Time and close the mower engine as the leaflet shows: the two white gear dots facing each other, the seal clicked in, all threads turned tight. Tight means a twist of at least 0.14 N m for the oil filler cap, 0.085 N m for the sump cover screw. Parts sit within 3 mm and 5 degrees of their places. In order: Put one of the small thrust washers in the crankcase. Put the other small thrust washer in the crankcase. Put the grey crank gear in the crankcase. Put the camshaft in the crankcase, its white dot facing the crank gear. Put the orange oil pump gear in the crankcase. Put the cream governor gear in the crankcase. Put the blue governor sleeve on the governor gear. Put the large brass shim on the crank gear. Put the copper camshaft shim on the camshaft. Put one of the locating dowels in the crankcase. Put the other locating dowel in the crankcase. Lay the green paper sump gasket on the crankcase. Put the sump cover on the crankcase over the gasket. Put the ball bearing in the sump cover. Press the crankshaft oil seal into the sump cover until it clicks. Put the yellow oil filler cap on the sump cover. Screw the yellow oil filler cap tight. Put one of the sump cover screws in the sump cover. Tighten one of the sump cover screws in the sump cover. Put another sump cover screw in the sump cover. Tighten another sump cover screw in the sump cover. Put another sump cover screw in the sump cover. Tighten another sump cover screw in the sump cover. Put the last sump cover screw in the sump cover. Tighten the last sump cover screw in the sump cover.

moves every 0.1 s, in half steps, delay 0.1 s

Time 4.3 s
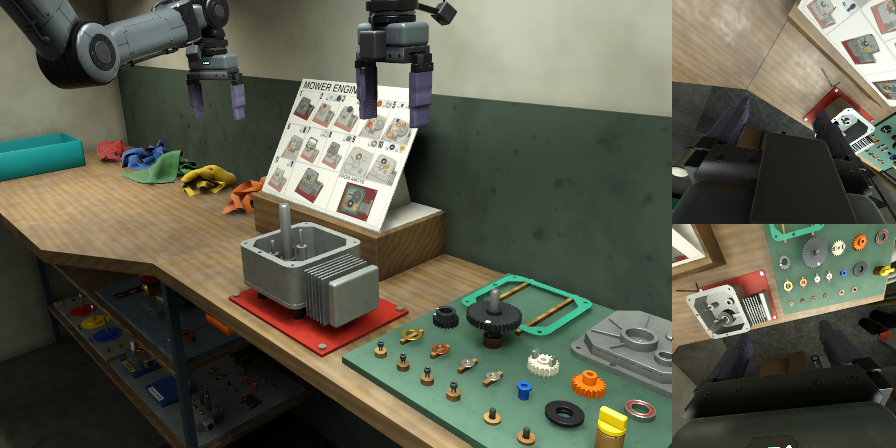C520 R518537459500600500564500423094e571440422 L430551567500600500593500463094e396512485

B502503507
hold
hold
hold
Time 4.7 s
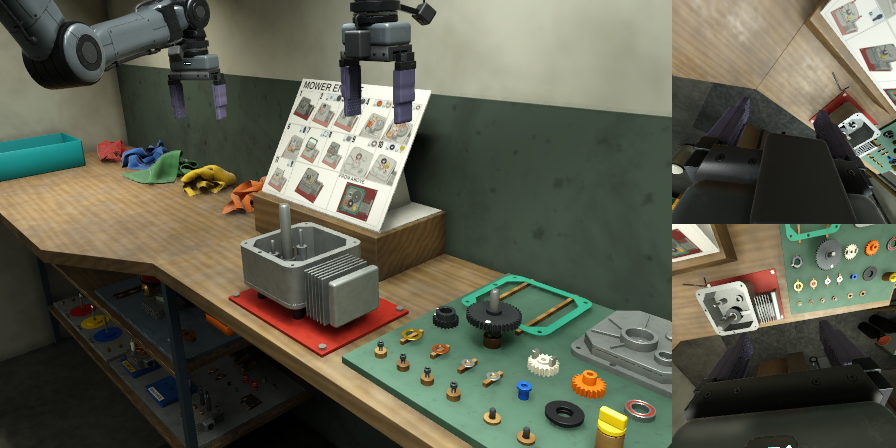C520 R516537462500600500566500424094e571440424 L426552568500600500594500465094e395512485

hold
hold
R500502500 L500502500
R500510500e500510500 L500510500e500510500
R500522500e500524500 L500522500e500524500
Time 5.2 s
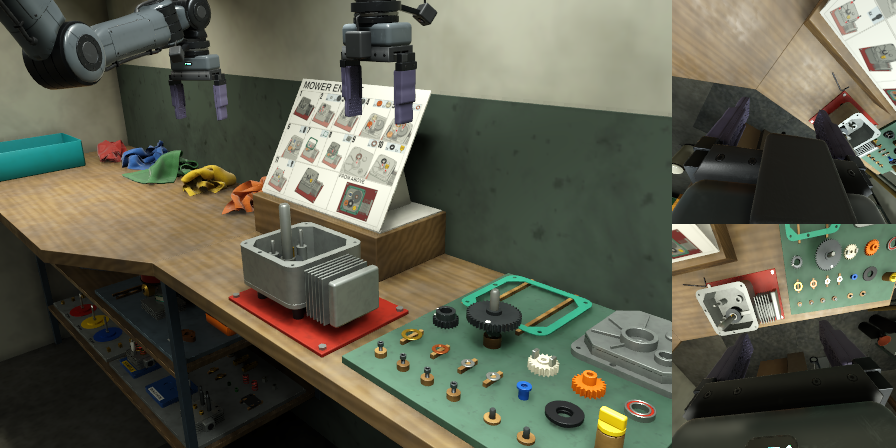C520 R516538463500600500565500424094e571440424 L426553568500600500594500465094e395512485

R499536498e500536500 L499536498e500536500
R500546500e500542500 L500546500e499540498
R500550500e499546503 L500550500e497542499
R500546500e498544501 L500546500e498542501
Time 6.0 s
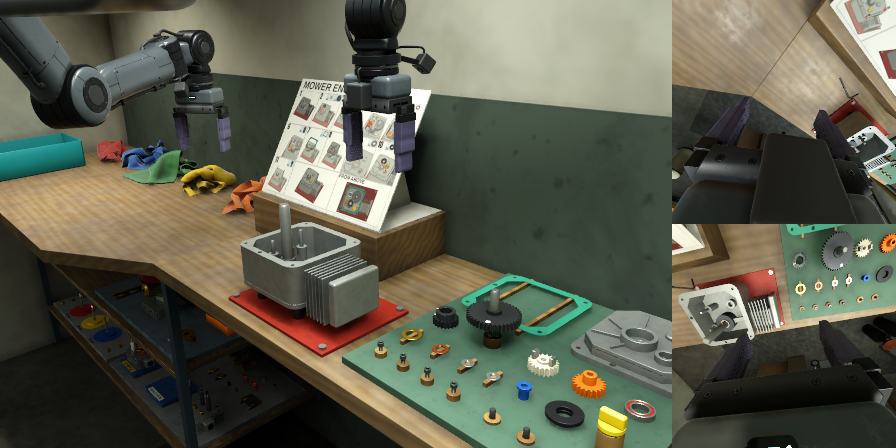C520 R516557463500600500566500424094e571459425 L426571568500600500594500465094e394530485

R500538500e500538500 L500540500e500540500
R500540500e500540500 L500540500e500540500
R500538500e500540500 L500538500e500540500
R500536500e501538497 L500536500e501540502
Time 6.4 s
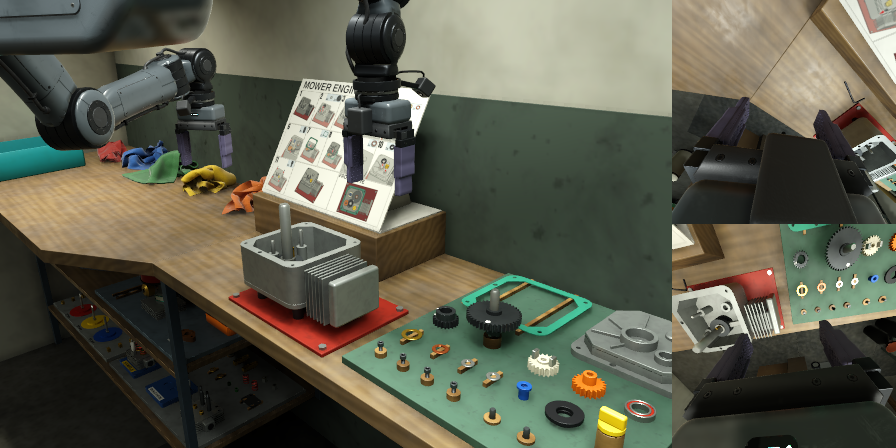C520 R516566463500600500566500424094e571467425 L426580568500600500594500465094e394539485

R500528500e501534497 L500528500e504540502
R500516500 L500514500e503524501
R500504500
hold
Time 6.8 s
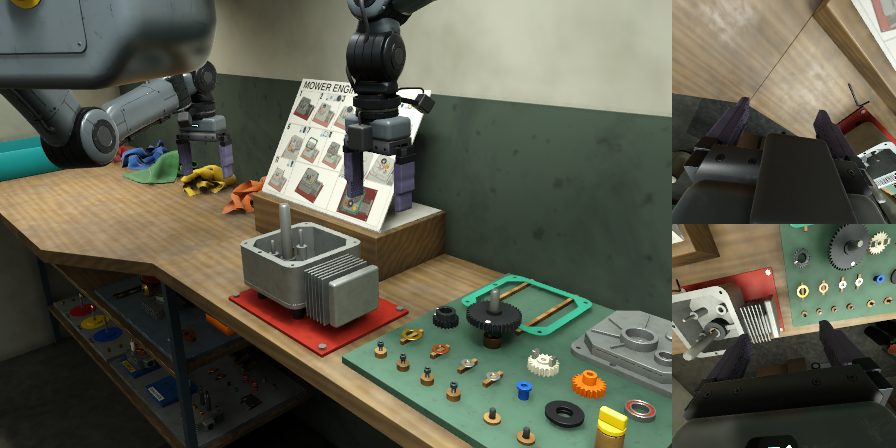C520 R516569463500600500566500424094e571472424 L426584568500600500594500465094e395544485

hold
hold
R503504498500500500460
R514520486500500500460
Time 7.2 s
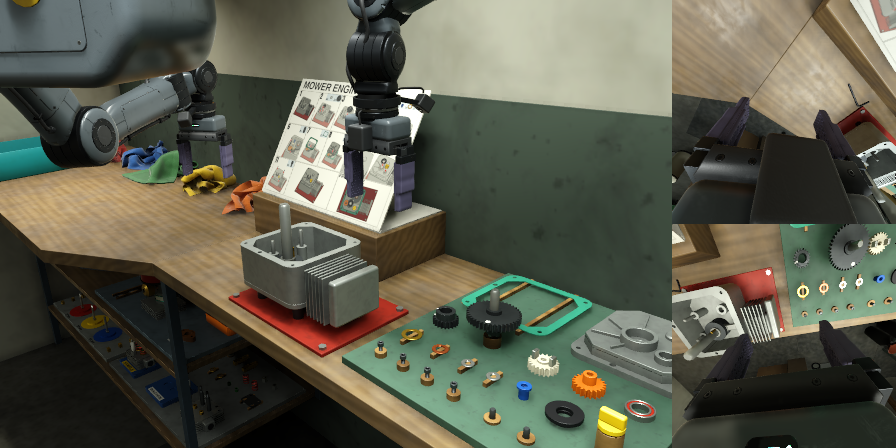C520 R516570462500600500566500424094e571472424 L426584568500600500594500465094e395544485

R529542471500500500460
R543564457500500500460
R552580448500502500460
R558586442500502500469
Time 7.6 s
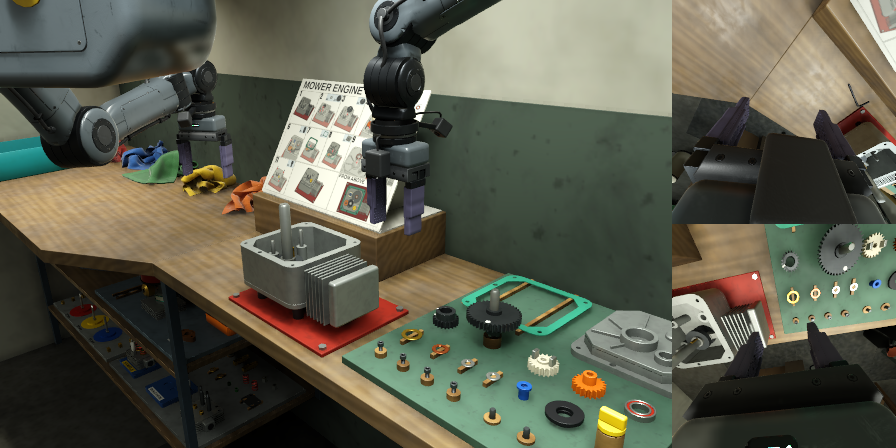C520 R525583454500600500565500424054e574479412 L426584568500600500594500465094e395544485

R559588441
R559588441
R559588441
R558584442e497524445
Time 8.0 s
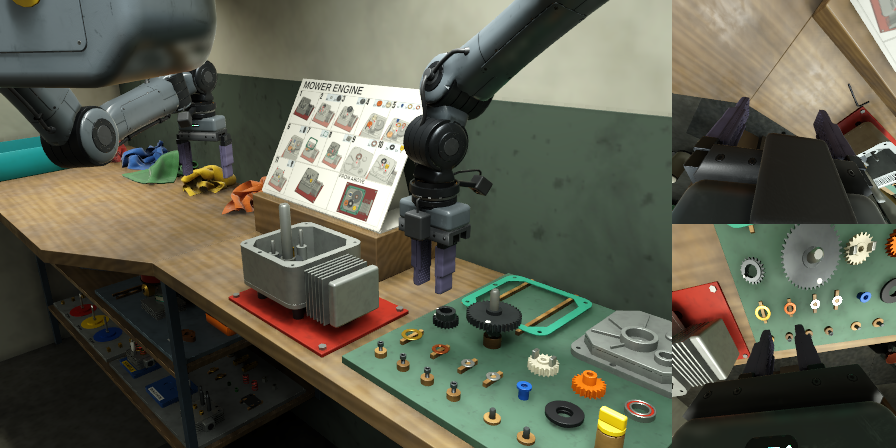C520 R538602441500600500565500424031e574485397 L426584568500600500594500465094e395544485

R554580447500502500500e495526457
R538570463e496524486
R519554482e497518507
R507530493e498510508
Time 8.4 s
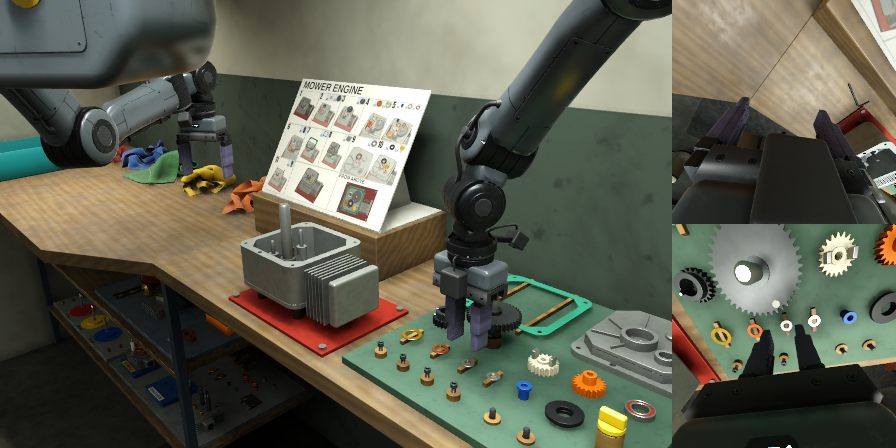C520 R546618432500600499564500423031e574490393 L426584568500600500594500465094e395544485

hold
hold
hold
hold
hold
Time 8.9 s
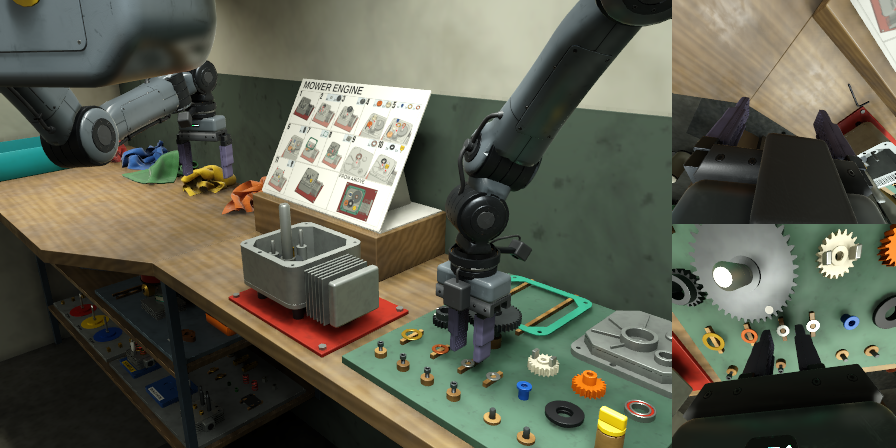C520 R546619432500600500564500423031e573490393 L426584568500600500594500465094e395544485

R498514501
R497528502e497520507
R496526501
R498516497
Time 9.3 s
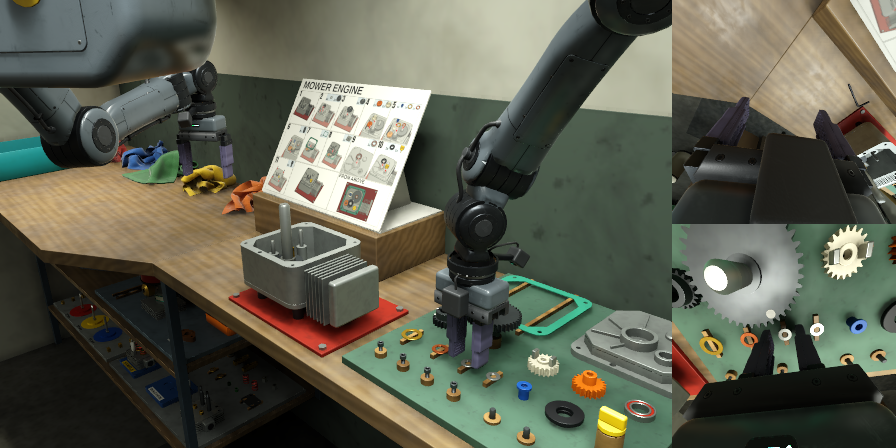C520 R546623432500600499564500423031e573493395 L426584568500600500594500465094e395544485

R500508500502500499500
hold
R500500500
R500498500500500500483
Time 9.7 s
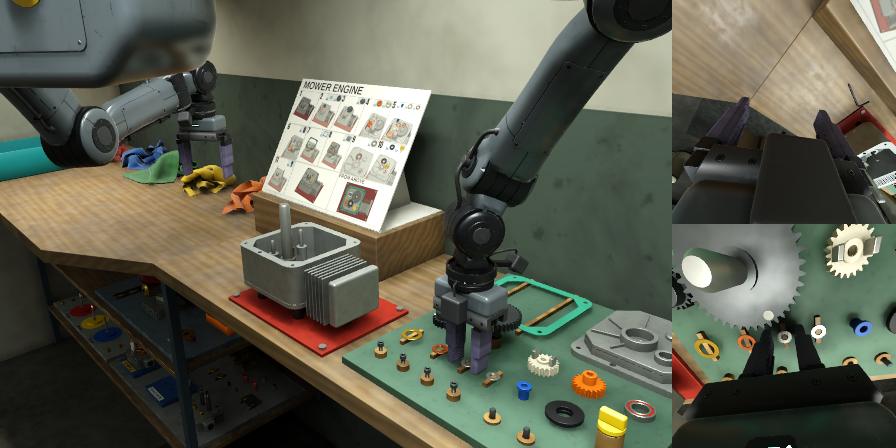C520 R546624432500600500564500423031e573494395 L426584568500600500594500465094e395544485

hold
R500500500
hold
hold
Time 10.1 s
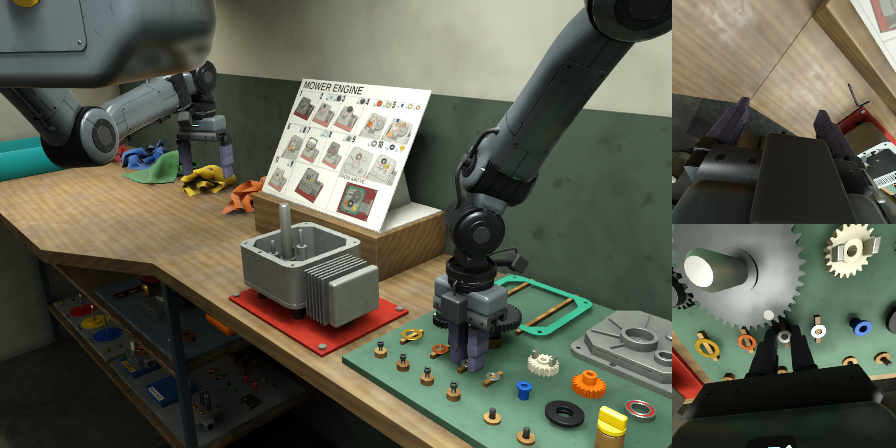C520 R546624432500600500564500423019e573494395 L426584568500600500594500465094e395544485

hold
hold
R500500500500500500493
R500500500500500500504
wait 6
R500476500
R500448500499500503500
R499420503
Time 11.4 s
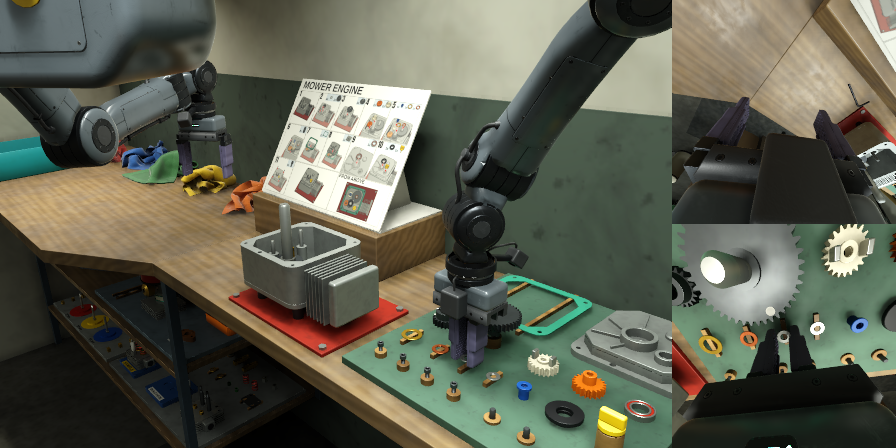C520 R546619432500600500564500423019e573491391 L426584568500600500594500465094e395544485

R492404510
R473414532
R453436556499498498500
R436462577
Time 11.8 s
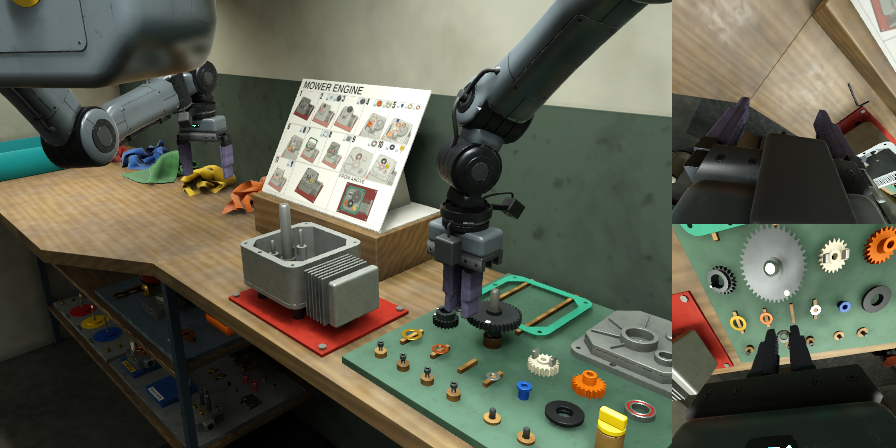C520 R540601439500600500565500424019e574486389 L426584568500600500594500465094e395544485

R428482587498498501500e499520614
R423490590498498501500e491520626
R424490592500496500500e480520624
R425490589e470520617
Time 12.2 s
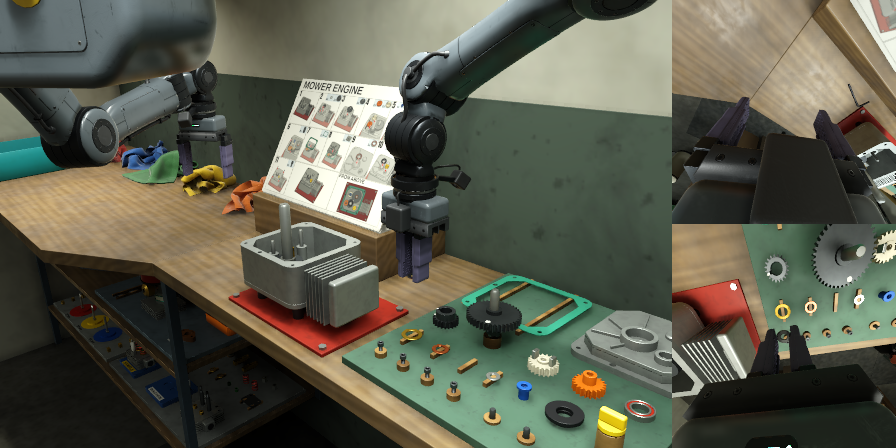C520 R524597458500600500566500425019e572491415 L426584568500600500594500465094e395544485

R425490589500498500500e460518613
R425490589500498500500e453516609
R425490589500498500500e445512604
R425490589500498500500e440506598
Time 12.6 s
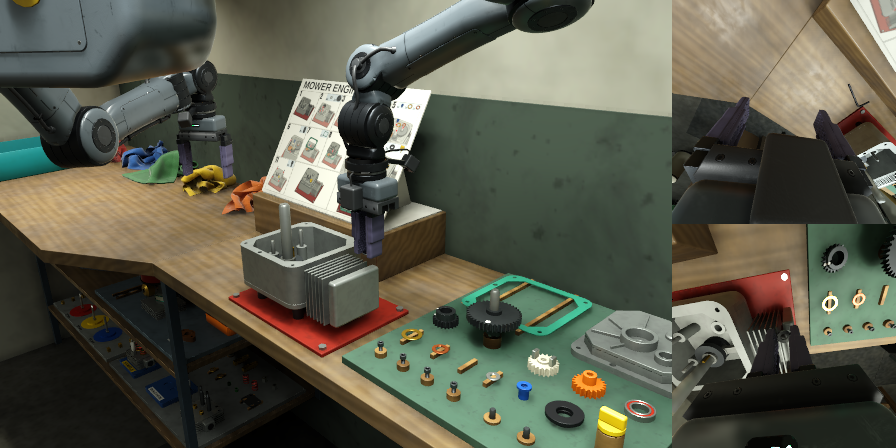C520 R508595478500600499567500426019e561494439 L426584568500600500594500465094e395544485

R426490591
R426490591500498500500
R426490588500496500500
R430490583
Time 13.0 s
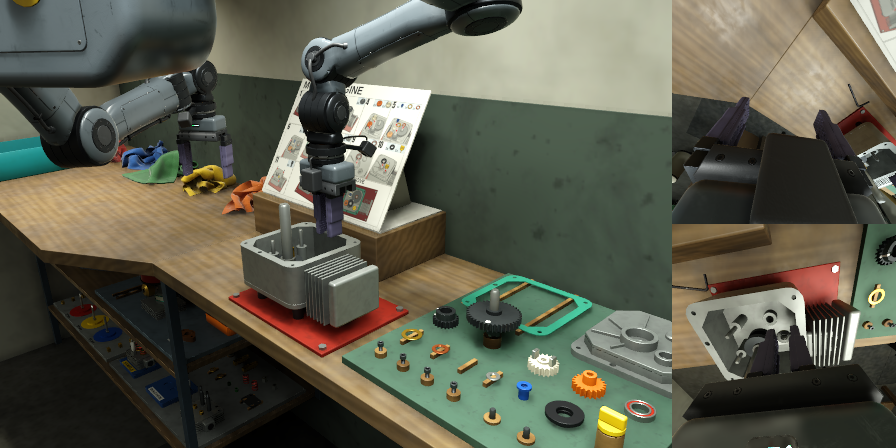C520 R491593498500600499569500427019e546495459 L426584568500600500594500465094e395544485

R440494572
R457508551503498501500
R477522527
R492518510
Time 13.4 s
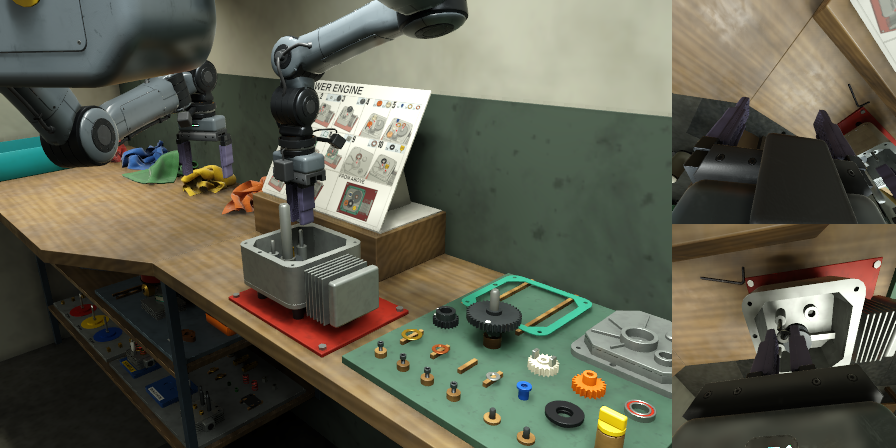C520 R481594509500600500570500428019e534497467 L426584568500600500594500465094e395544485

hold
hold
hold
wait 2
R500510500
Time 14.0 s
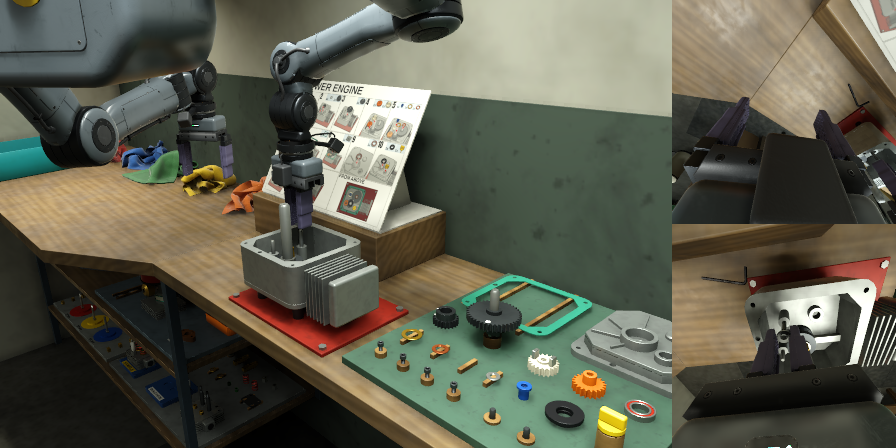C520 R481595510499600500570500428019e533497467 L426584568500600500594500465094e395544485

R500518500499500498500
R500520500
R501520502
R500524500
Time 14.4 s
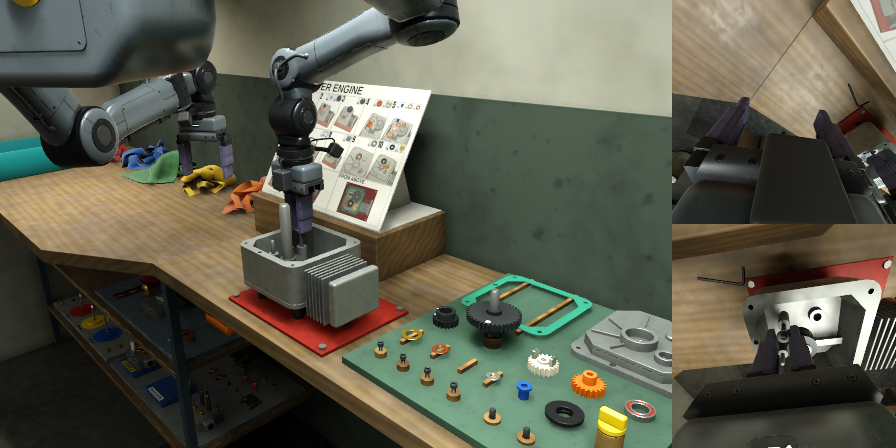C520 R481599510500600500570500428019e532499467 L426584568500600500594500465094e395544485

R500528500
R500528500
R500526500
R500516500
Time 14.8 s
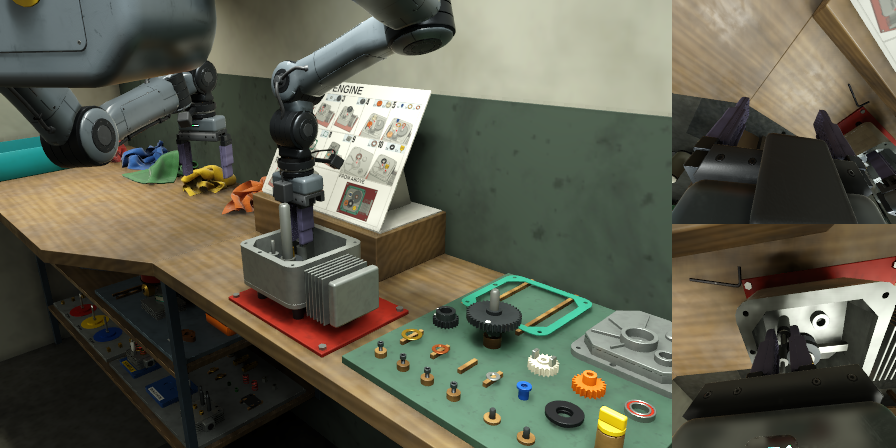C520 R481604510500600500570499428019e530503467 L426584568500600500594500465094e395544485

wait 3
R500500500500500500510
R500500500500500500507
hold
hold
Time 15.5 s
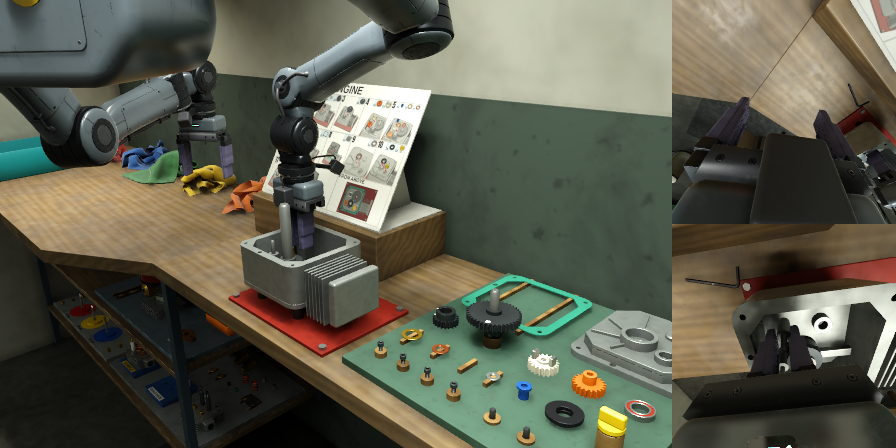C520 R481606510500600500570500428019e530503467 L426584568500600500594500465094e395544485

hold
hold
hold
hold
R500472500e508480504
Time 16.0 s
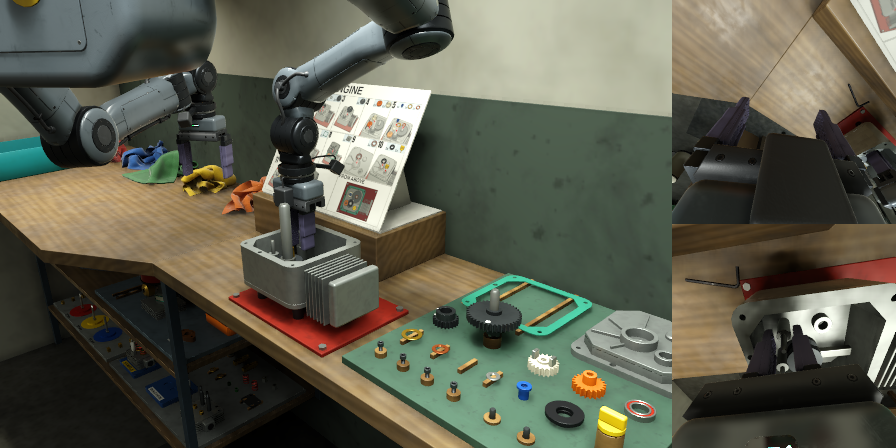C520 R481606510500600500570500428026e530503467 L426584568500600500594500465094e395544485

R502442499e518466502
R507418493e529454497
R515414483498502501506e539446490
R534440461e552454477
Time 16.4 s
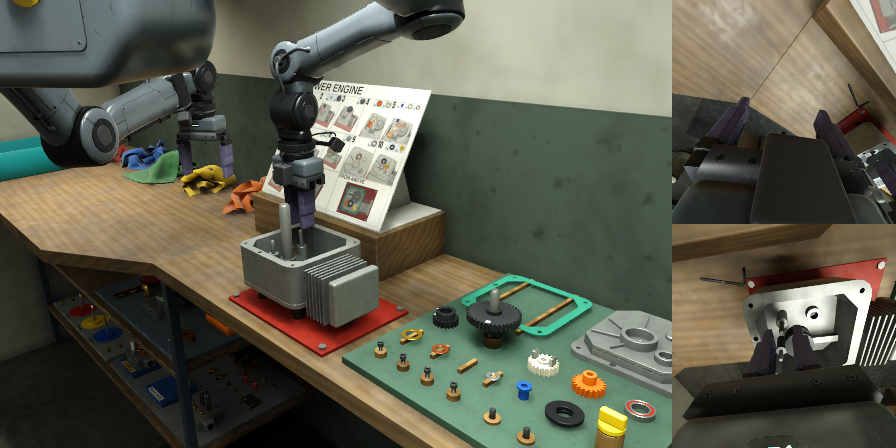C520 R483590508500600500569500428026e536493466 L426584568500600500594500465094e395544485

R553472436e565458461
R567502417500502500500e569470449
R572520413
R572526410
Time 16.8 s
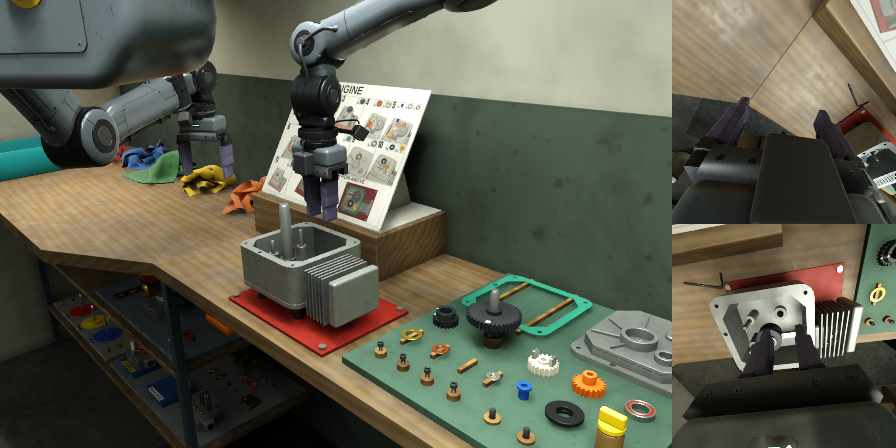C520 R496588492500600500568500427032e551487455 L426584568500600500594500465094e395544485

R574526409498502501500
R575526411
R574526412500502500500
R574526412
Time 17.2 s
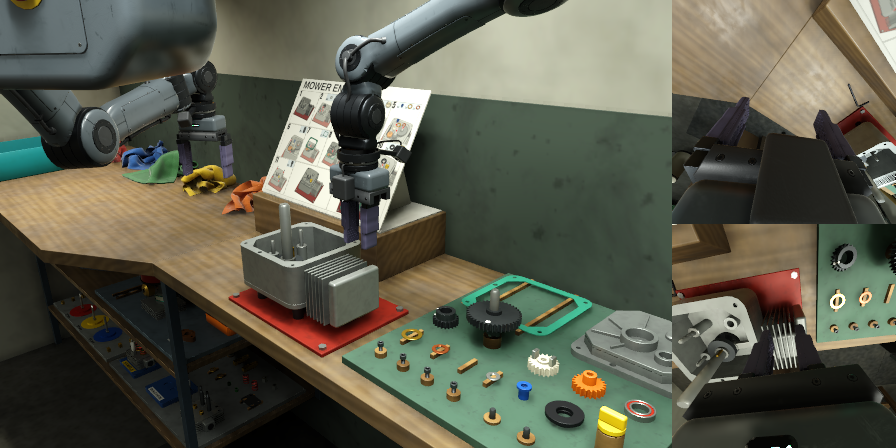C520 R513594472499600500567500426032e565489434 L426584568500600500594500465094e395544485

R575524411499502498500
R575524411499504498500
R574526412
R574526412500502500500
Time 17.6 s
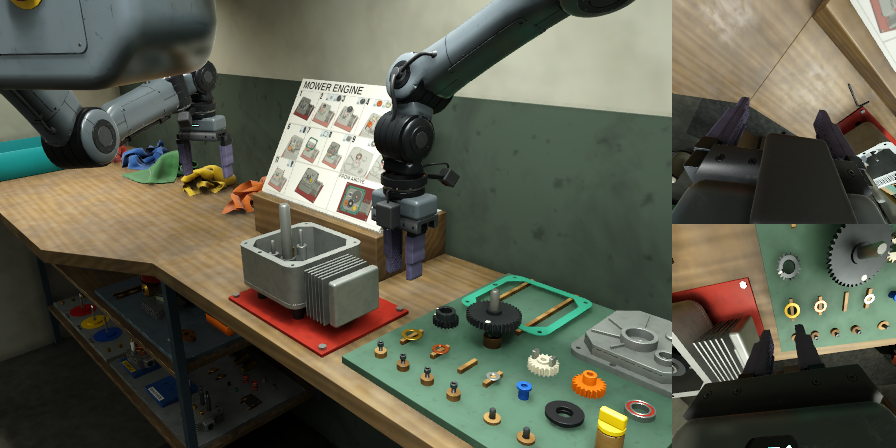C520 R529599452500600500566500425032e573488410 L426584568500600500594500465094e395544485

R574524409
R575524411500502500500
R572528413
R566542422500502500500
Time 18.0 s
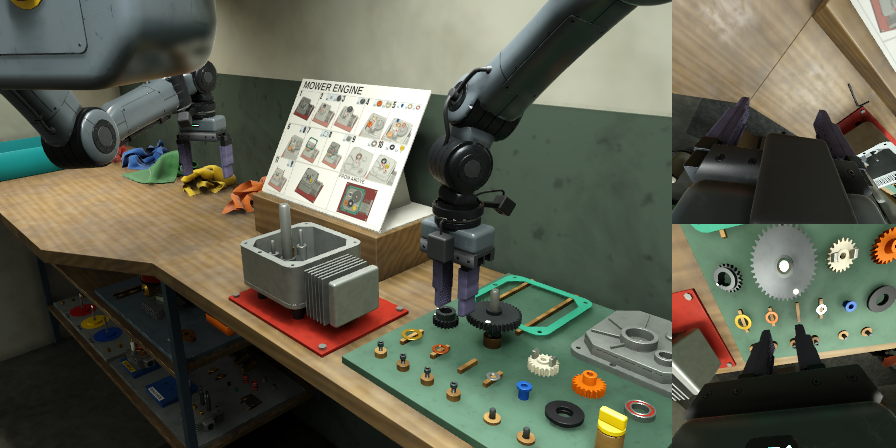C520 R545605433500600499565500424032e574485386 L426584568500600500594500465094e395544485

R555556434
R532560462
R513554487
R503532498
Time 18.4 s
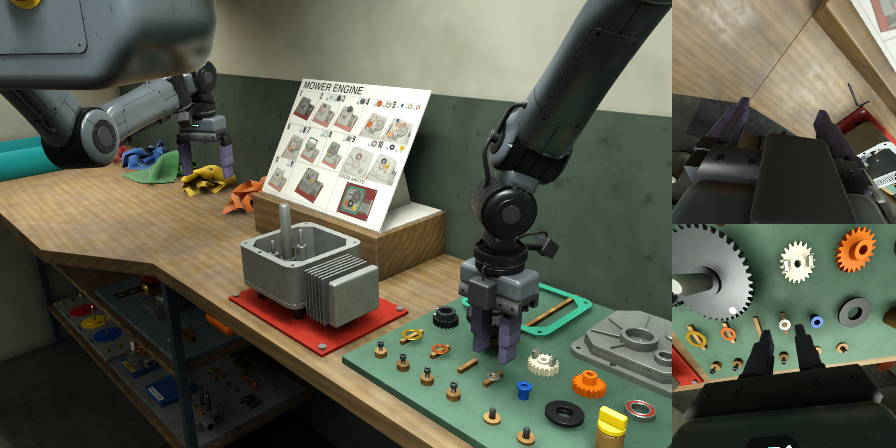C520 R553618423500600499564500424032e573487384 L426584568500600500594500465094e395544485

R500510500
R500500500
hold
hold
R500514500502502499500
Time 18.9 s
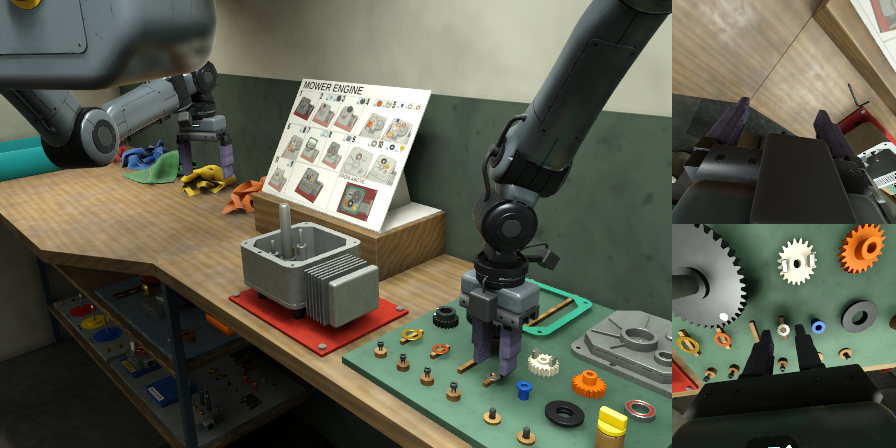C520 R553619423500600499564500424032e573488384 L426584568500600500594500465094e395544485

R498528501
R498526501
R500516500
hold
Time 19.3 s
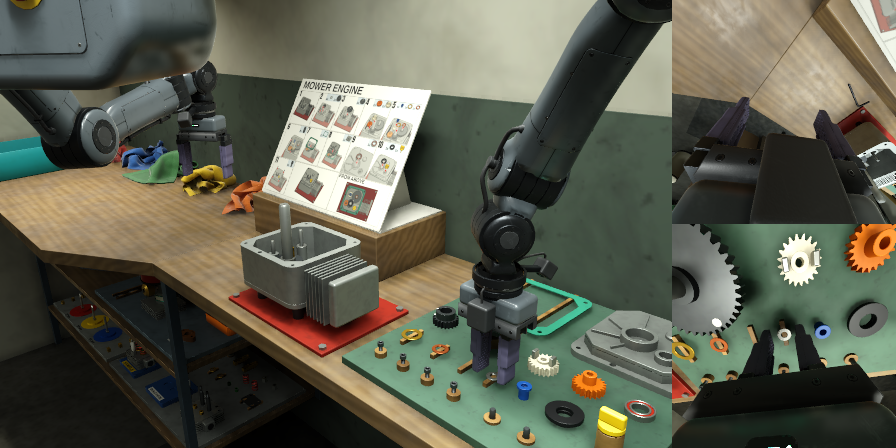C520 R553623423500600500564500423032e573490387 L426584568500600500594500465094e395544485

hold
R498500501501500502483
hold
hold
